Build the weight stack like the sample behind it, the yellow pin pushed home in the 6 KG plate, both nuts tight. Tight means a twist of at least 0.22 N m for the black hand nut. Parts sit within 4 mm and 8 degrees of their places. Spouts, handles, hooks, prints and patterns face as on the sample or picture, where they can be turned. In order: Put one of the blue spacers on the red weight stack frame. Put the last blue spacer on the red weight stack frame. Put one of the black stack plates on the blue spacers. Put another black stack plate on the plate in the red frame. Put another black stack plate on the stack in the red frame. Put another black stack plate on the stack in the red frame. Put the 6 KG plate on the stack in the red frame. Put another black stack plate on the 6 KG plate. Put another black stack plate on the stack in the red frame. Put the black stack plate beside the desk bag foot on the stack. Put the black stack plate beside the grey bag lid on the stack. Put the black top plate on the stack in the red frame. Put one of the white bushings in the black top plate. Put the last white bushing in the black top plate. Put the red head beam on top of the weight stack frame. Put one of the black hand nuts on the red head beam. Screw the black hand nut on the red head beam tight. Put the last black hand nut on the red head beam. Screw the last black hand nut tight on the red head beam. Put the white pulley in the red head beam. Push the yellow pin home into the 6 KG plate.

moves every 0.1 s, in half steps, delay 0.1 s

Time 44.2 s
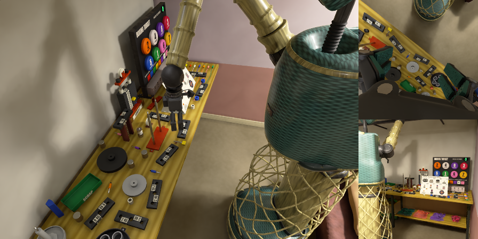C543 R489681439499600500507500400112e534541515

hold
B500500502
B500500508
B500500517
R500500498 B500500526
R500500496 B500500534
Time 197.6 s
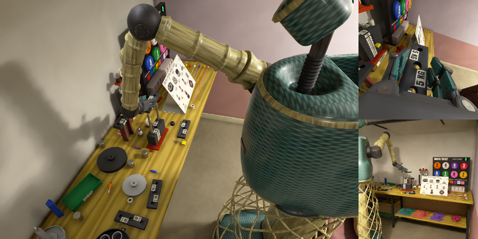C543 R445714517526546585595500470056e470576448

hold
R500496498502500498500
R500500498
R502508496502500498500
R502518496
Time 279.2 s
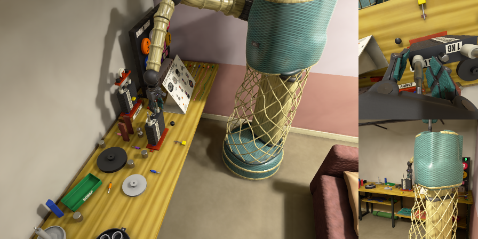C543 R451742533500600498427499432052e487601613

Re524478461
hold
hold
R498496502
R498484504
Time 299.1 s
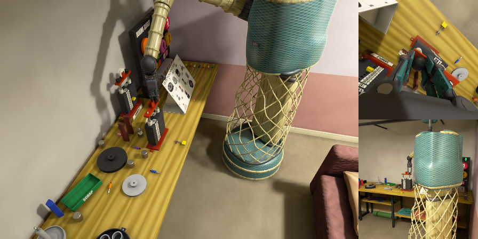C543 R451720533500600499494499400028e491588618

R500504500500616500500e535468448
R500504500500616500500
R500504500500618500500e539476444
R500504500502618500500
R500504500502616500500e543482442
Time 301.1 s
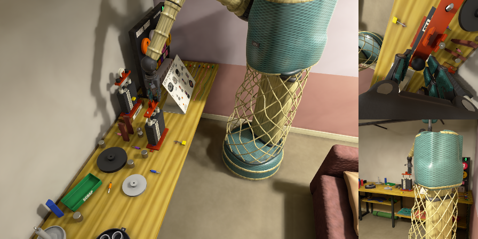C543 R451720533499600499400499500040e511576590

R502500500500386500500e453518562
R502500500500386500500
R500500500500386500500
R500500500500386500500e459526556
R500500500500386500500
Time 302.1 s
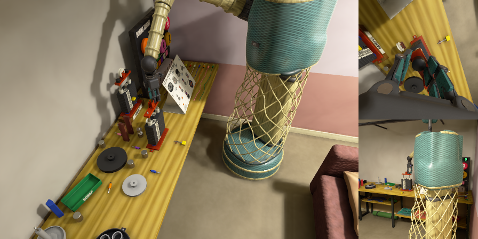C543 R451720533499600499555500416040e490589619

R502500500500388500500e474538539
R502500500500390500500
R500502500500390500500
R500500500500390500500e483532529
R502500498500390500500
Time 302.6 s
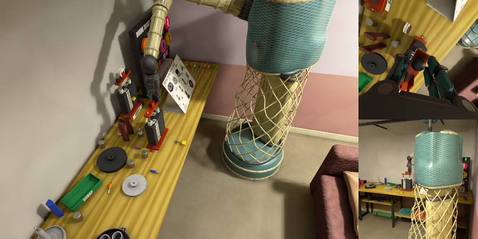C543 R451720533499600499600501506040e484598629

R502500500500390500500e485534525
R502500500500392500500
R500500500500394500500e487532521
R500500498500396500500
R502500498500396500500e489530518
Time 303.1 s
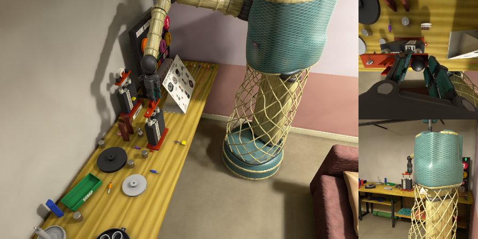C543 R451720533499600499548501588040e480606636

R502500500500396500500
R502500500500396500500
R500498500500396500500e493522514
R500500500500396500500
R500502500500398500500e491534518
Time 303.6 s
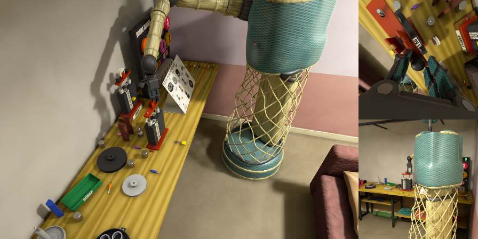C543 R451720533499600499454500589040e478613639

R502500498500414500500e491534516
R502500500500434500460
R500498500500462500500
R502500500500486500500
hold
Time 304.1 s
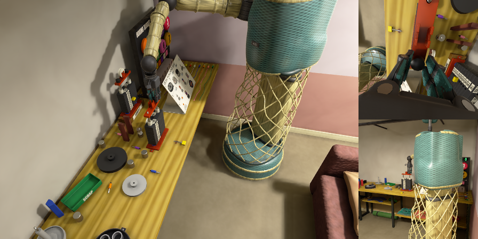C543 R451720533500600499408500539029e477618642

hold
hold
R500500500500524500500
R500502500500552500500e502494500
R500502500500578500500
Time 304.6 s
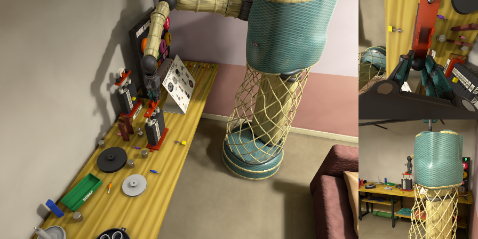C543 R451720533500600499410500544028e477618642

R500502500500594500500e504482490
R500502500500602500500e513452473
R500502500500606500500e520436463
R500502500500606500500
R498502500500604500500e513466479
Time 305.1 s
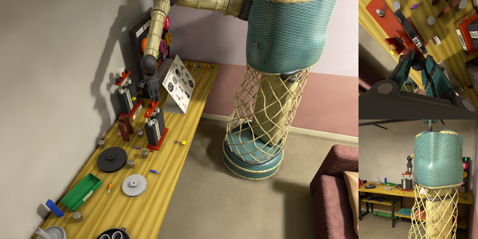C543 R451720533500600499474501597028e479609637

R498502500500606500500
R498502500500608500500e511474479
R498502500500610500500
R500502500500610500500e515470475
R500502500500608500500
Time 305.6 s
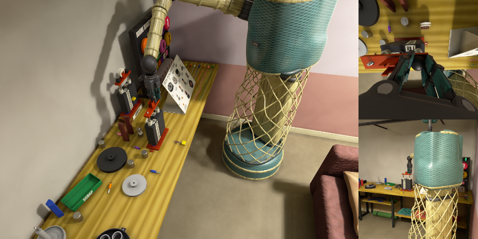C543 R451720533499600499567501574028e483600631

R500502500500610500500e520468469
R500502500500612500500
R500502500500612500500e522468465
R500502502500614500500
R500502502500614500500
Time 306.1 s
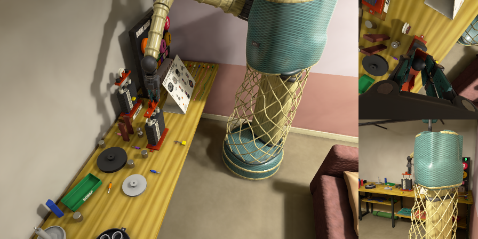C543 R451720533499600499598501480028e488591622

R500502500500614498500e530468453
R500502500500616498500
R500502500500616500500e534472452
R500502500500616500500
R500502500500616500500
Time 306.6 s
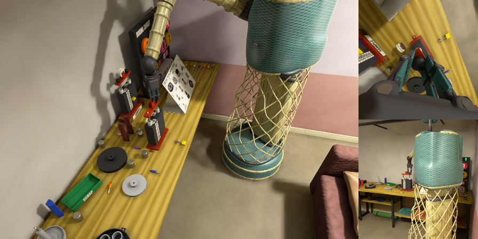C543 R451721533499600499530500404028e497582609

R502502500500616500500e539478446
R502502500500614500500
R500502500500616500500
R500502500500614500500
R500502500500614500500e543494444
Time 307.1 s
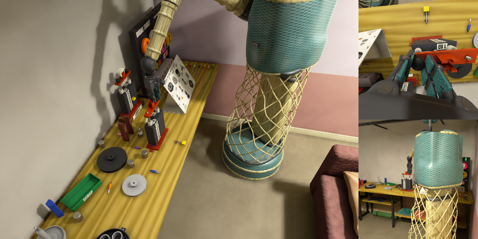C543 R451721533500600499430499429028e507577594

R500502500500616500500
R500502500500614500500
R500502498500608500500e543504444
R500502498502588500500
R500502500500562500500
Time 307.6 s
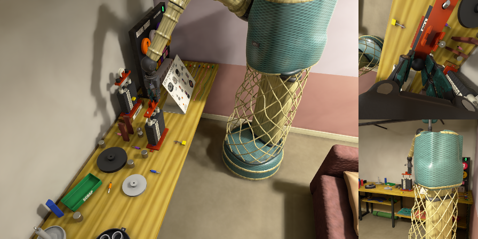C543 R451721534500600499404500526028e519576579

R500502500500532500500
hold
hold
R500500500502500500512
R500500500502496500500
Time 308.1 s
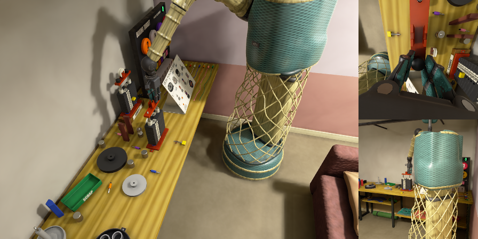C543 R451721534499600499415500553028e523576574

R500500500500476500500
R500500500500450500500e475496531
R500498502500420500500
R500498500500396500500
R500500498500386500500
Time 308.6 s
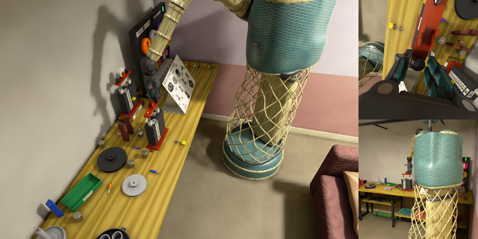C543 R451721534499600500402499521040e519576579

R502500498500386500500e451504562
R502500500500386500500
R500500502500386498500
R500500500500386498500
R500500498500386500500e455518562
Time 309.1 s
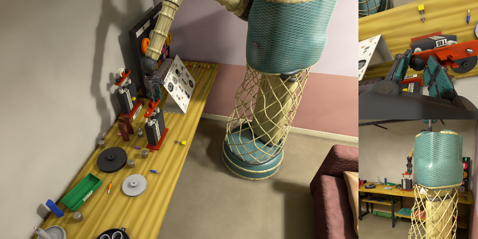C543 R451721534500600500435499424040e507577595

R500498498500386500500
R502498502500386500500
R502500502500384500500
R502500500500386500500e459534556
R500500498500386498500
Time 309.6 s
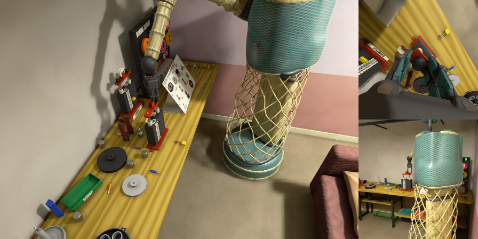C543 R451721534499600500536500407040e497582610

R500502500500386498500
R500500500498386500500
R502500498498384500500e472536545
R502498498500388500500
R500500500500390500500e476538537
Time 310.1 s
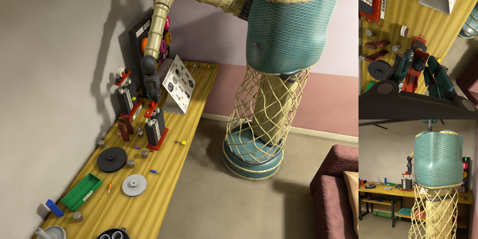C543 R451721533499600499599500487040e488592623

R500500500500390500500
R500500500500390500500e480536531
R502500500500390500500
R502500500500392500500
R502500500500392500500e485532523
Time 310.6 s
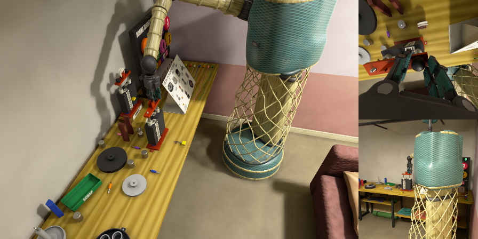C543 R451720533499600499562501578040e482601631

R502500498500394500500
R500502500500396500500e485540523
R500500500500396500500e485544525
R500500500500396500500
R502498498498394500500e491528518
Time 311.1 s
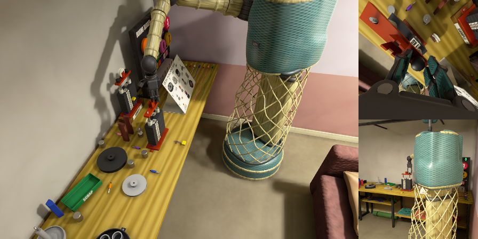C543 R451721533499600500468500595040e479611638

R502500498500400500500e489540520
R502500500500418500500
R500500500500438500460
R500498500500468500500
R502500500500490500500
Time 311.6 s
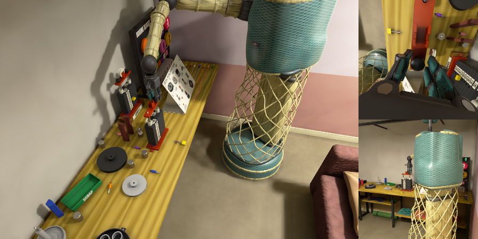C543 R451721533499600499409500542037e477617642

hold
hold
hold
R500500500500524500500e500500500
R500502502500550500500
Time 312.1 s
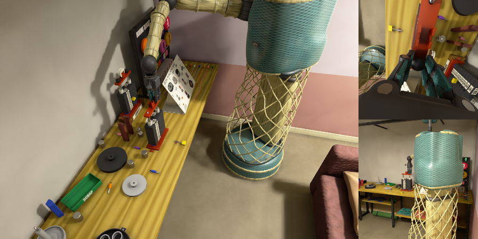C543 R451720533499600499407500537029e477617642

R500502500500576500500e509466480
R500502500500596500500
R500502502500604500500
R500502500500606500500
R500502500500606500500
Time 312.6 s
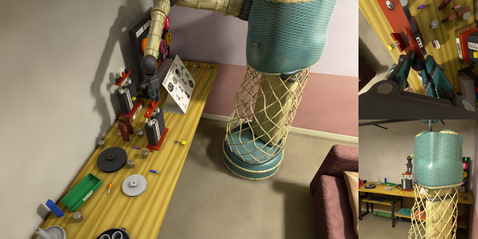C543 R451721533499600499455501590029e479610638

R500502500500606500500e511474482
R500502500500606500500
R500502500500606500500e511474480
R500502500500606500500
R500502500500608500500e515470477
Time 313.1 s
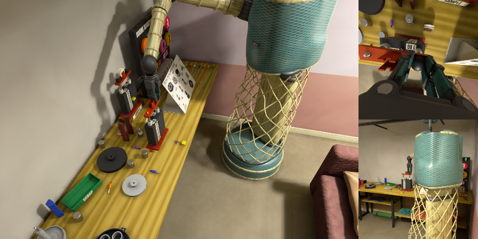C543 R451721533499600499550501586029e482602632

R500502500500610500500
R500502500500610500500e517470471
R500502500500612500500
R500502500500612500500
R500502500500610500500e524468463
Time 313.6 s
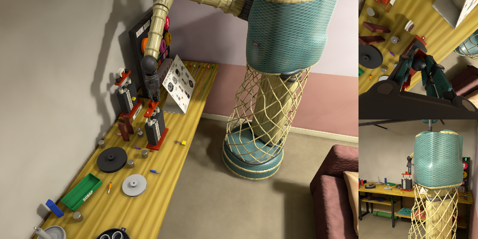C543 R451721533499600499600501502029e487593624

R500502500500610500500
R500502500500610500500
R500502500500610500500e530470455
R500502500500610500500
R500502500500610500500
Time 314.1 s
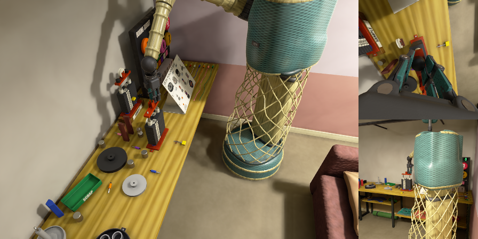C543 R451721533499600499552500415029e494584613

R500502500500612500500e536476450
R500502500500610500500
R500502500500610500500
R500502500500612500500
R500502500500610500500e539488446
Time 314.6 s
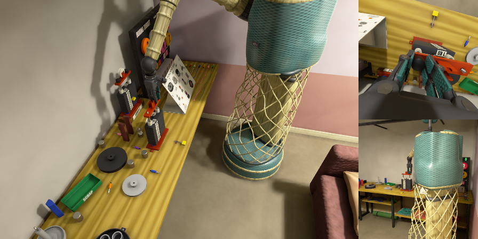C543 R451721533500600499453499412029e504578598

R500502500500610500500
R500502500500610500500
R500502500500610500500e543498446
R500502500500610500500
R500502500500610500500
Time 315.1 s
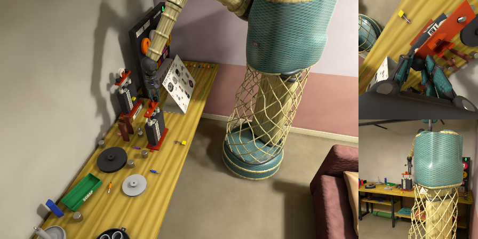C543 R451721533499600499400499495029e515576583

R500502500500596500500
R500502500500574500500e526508465
R500502500500544500500
R500502500500518500500
hold
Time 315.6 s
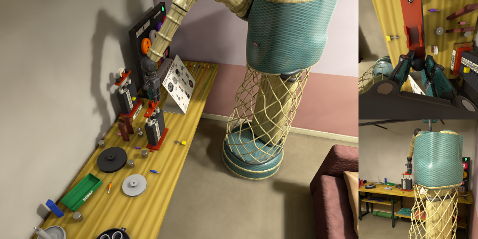C543 R451721533499600499425500566029e524577572

hold
R500500500500500500511
R500500500500496500500
R500500500500476500500
R500500500500452500500
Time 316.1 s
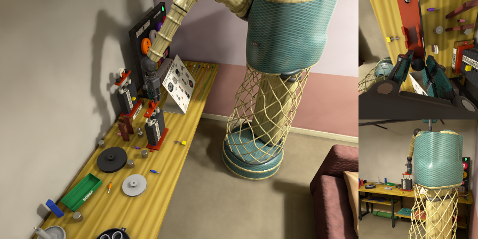C543 R450721534499600499426500567040e524577572

R500498500500422500500
R500498502500400500500e457494554
R500500500500392500500
R500500500500390500500
R502500500500390498500e453504560
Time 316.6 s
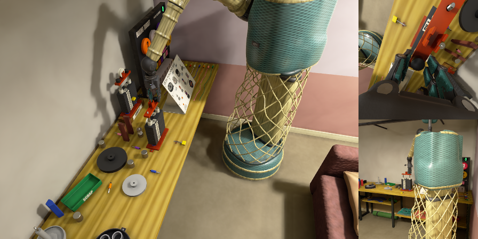C543 R450721534499600500400499499040e516576583

R502500500500390498500
R500500500500388500500
R500500500500390500500e457514558
R502498498500390500500
R500498500500390500500
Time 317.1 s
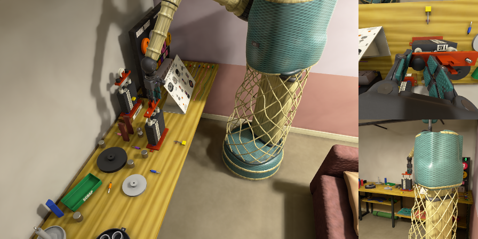C543 R451721533500600500450500413040e505578598

R500500500500390500500e459524558
R502500500500390498500
R500500500500390498500
R500500500498392500500
R502502500498390500500e466534548
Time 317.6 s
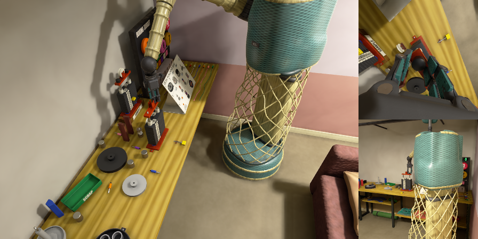C543 R451721533500600500549500413040e495584612

R502500500500390500500
R500500500500390500500e472536543
R500500498500390500500
R500500500500390500500e476536537
R502500500500390500500
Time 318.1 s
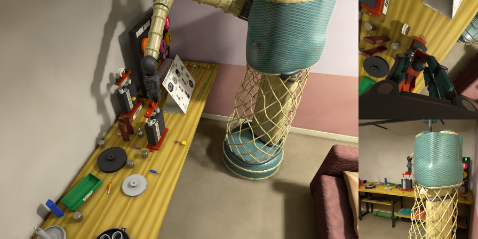C543 R450721533499600499600501498040e487593624

R502500500500388500500e480534533
R502500500500390500500
R502500498500392500500e483536527
R502500498500394500500
R500500500500396500500
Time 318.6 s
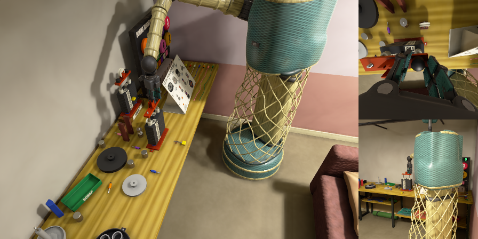C543 R451721533499600500553501585040e482603632

R500498500500394500500e489528521
R502498500500394500500
R502500500500394498500
R500502500500396498500e491526516
R500500498498394500500e489534520
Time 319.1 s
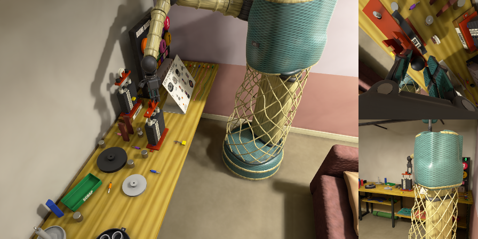C543 R451721533500600500459500591040e479609637

R502500498500408500500e487548527
R502500500500428500460
R500500500500454500500e495520512
hold
R502500500500496500500
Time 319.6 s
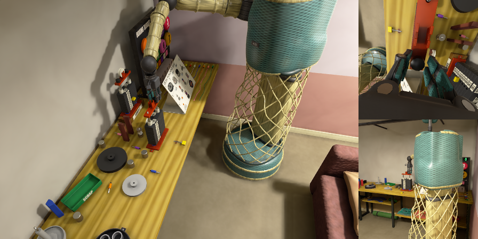C543 R451721533500600499408500539040e477618642

hold
hold
hold
hold
R500502500500524500500
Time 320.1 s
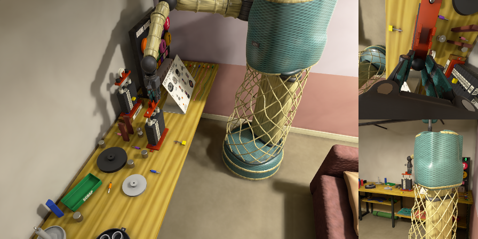C543 R451721533500600499407500537028e477618642

R500502500500552500500
R500502500500578500500e509466482
R500502500500596500500e516444465
R500502500500606500500
R500502500500608500500
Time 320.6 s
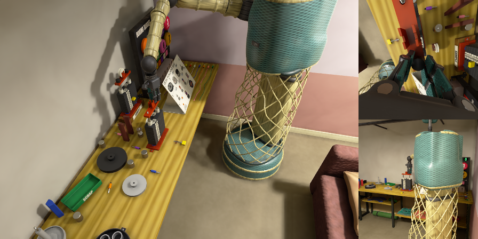C543 R451721533500600499439501579028e479611638

R500502500500606500500e511472480
R500502500500606500500
R500502500500606500500e511474479
R500502500500606500500
R500502500500608500500
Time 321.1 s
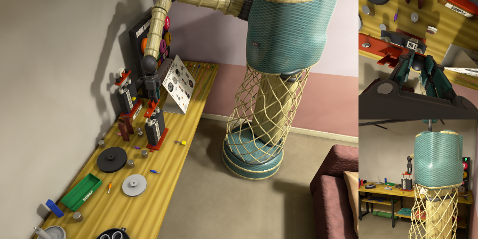C543 R451721533499600499533501594028e482602632

R500502500500610500500e517470471
R500502500500610500500
R500502500500610500500
R500502500500612500500e522468465
R500502500500614498500
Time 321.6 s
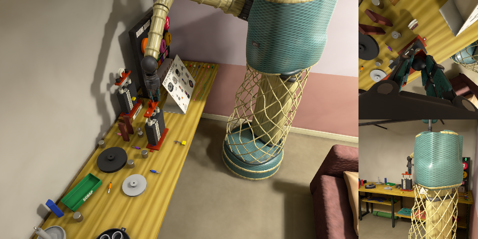C543 R451721533499600499598501521028e487593624

R500502500500616498500
R500502500500616500500e530468453
R500502500500616498500
R500502500500616498500
R500502500500616500500
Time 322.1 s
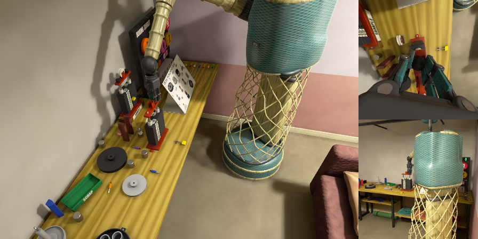C543 R451721533499600499565500424028e495584612

R500502500500616500500e537476448
R500502500500618500500
R500502500500618500500
R500502500500616500500
R500502500500614500500e541490444
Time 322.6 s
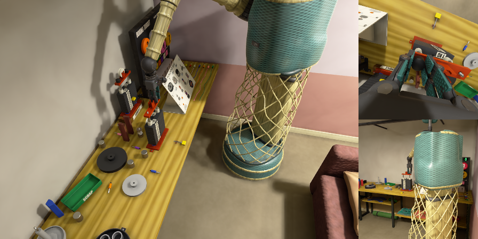C543 R451721533500600499462499408028e505578597

R500502500500616500500
R500502500500616500500
R500502500500616500500e545502442
R500502500502618500500
R500502500502612500500
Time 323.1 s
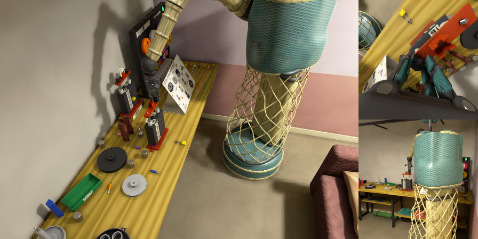C543 R451721533500600499400499491028e517576581

R500502500502592500500
R500502500502566500500e523508469
R500502500500536500500
hold
hold
